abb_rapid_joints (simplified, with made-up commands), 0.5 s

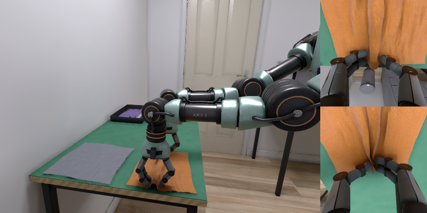R joints 51 -13 37 -8 -88 12, 646 -102 13, 1 0 -100, 100 -3 1, 6, tips 0 -12 140, 12 11 142, -12 11 142. L joints 55 -13 30 -8 -85 10, 654 102 16, 1 0 -100, -100 3 -1, 29, tips 0 24 144, 12 -22 145, -12 -23 145. Torso joints 669. Base. Camera 564 579 386, 16 -96 -24, -99 -17 2
T_ROB_R: MoveAbsJ [51.2,-13.2,36.7,-8.2,-88.0,12.0], v10, fine, tool0;
T_ROB_R: g_MoveTo 6.4;
T_ROB_R: Set_thumb [0.0,-12.3,139.8];
T_ROB_R: Set_index [11.5,11.2,142.3];
T_ROB_R: Set_middle [-11.5,11.3,142.4];
T_ROB_L: MoveAbsJ [55.3,-13.0,29.8,-7.7,-85.2,9.7], v10, fine, tool0;
T_ROB_L: g_MoveTo 29.3;
T_ROB_L: Set_thumb [0.0,23.7,143.7];
T_ROB_L: Set_index [11.5,-22.2,145.1];
T_ROB_L: Set_middle [-11.5,-23.1,145.1];
Set_torso [668.6];
Set_base [0.0,0.0,0.0];

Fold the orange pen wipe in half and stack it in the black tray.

T_ROB_R: MoveAbsJ [51.9,-13.1,35.5,-7.9,-87.7,12.1], v10, fine, tool0;
T_ROB_R: g_MoveTo 0.0;
T_ROB_R: Set_thumb [0.0,-11.3,141.7];
T_ROB_R: Set_index [11.5,5.5,143.5];
T_ROB_R: Set_middle [-11.5,6.3,143.1];
T_ROB_L: MoveAbsJ [56.5,-12.8,27.1,-7.3,-84.0,9.9], v30, fine, tool0;
T_ROB_L: g_MoveTo 53.4;
T_ROB_L: Set_thumb [0.0,33.5,146.2];
T_ROB_L: Set_index [11.5,-35.3,147.5];
T_ROB_L: Set_middle [-11.5,-37.0,148.6];
Set_base [0.1,-0.1,0.0];
